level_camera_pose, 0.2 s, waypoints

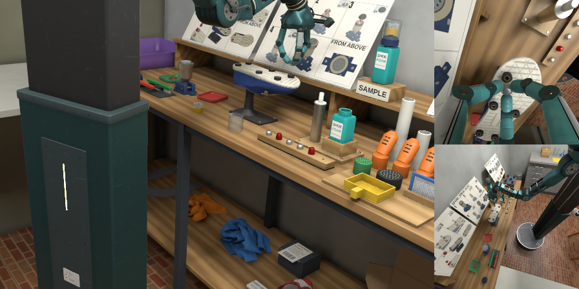R 245 291 1413, 0 100 0, -82 0 -57, 13, tips 0 -15 152, 13 8 152, -14 8 152. Base. Camera 504, 2 38 93, 100 -6 0
R561573603500600500418500443013t500500500i500500500m500500500 B500500500

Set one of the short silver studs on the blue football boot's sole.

R561573603500600500418500443000t500505498i493496496m507496497
